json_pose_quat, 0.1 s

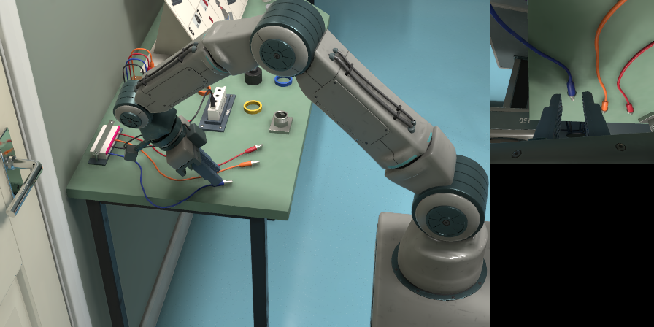R 493 -145 33, -56 -17 -81, 30 -96 0, 24. Base. Camera 200 1034 1066, 15 -75 -64, -99 -17 -3
{"arm": {"position": [0.493, -0.145, 0.033], "rotation": [0.043, 0.941, 0.143, -0.303], "gripper": 0.024}, "base": [0.000, 0.000, 0.000]}

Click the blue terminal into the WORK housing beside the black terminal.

{"arm": {"position": [0.493, -0.145, 0.021]}, "base": [0.000, 0.000, 0.001]}
